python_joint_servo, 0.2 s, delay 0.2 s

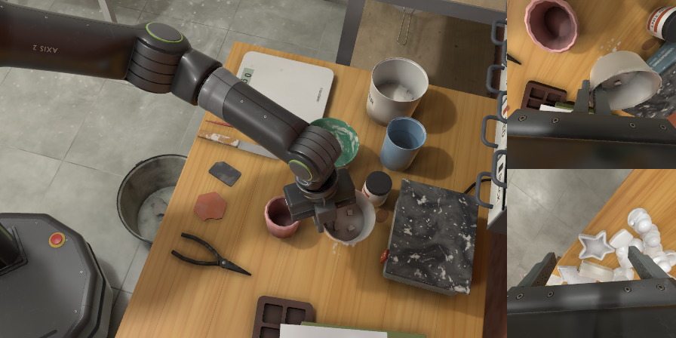R joints 67 -22 34 -2 -97 33, 609 110 200, 0 0 -100, 0 100 0, 110. L joints 13 60 57 58 -72 -40, 456 700 122, 19 10 -98, 24 96 15, 6. Torso joints 785. Camera 744 390 1038, -43 24 -87, 48 88 1
right.servo_j([1.165, -0.392, 0.600, -0.031, -1.697, 0.580])
right.gripper.move(0.110)
left.servo_j([0.223, 1.054, 0.996, 1.013, -1.265, -0.696])
left.gripper.move(0.006)
torso.move(0.785)

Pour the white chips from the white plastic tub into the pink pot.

left.servo_j([0.156, 1.078, 1.151, 0.902, -1.479, -0.778])
left.gripper.move(0.000)
